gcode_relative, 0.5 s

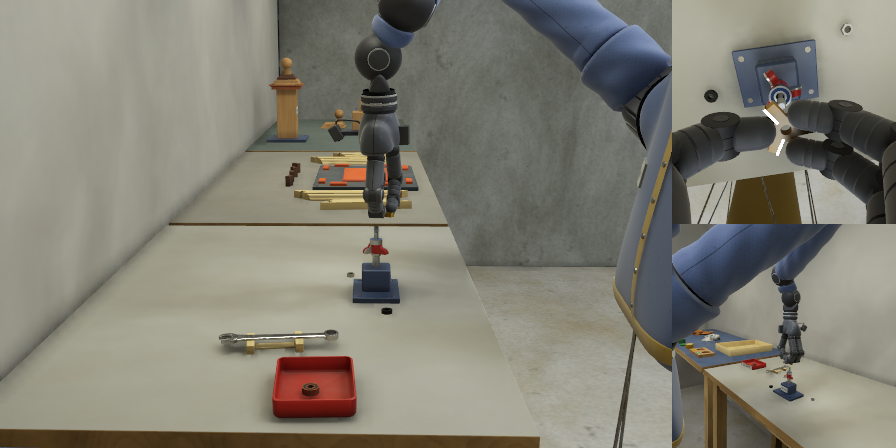R 572 -74 144, -2 -6 -100, -8 -99 6, 7, tips 0 -17 158, 15 12 159, -15 13 161. Base. Camera 448 1229 440, 15 -96 -23, -99 -15 -1

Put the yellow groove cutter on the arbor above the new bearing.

G91 G1 X5.7 Y0.5 Z-13.1 A-1.8 B0.5 C-0.5 S0.0
M100 (middle) 0.0 -0.4 -1.7
M100 (base) 0.0 0.0 -0.1
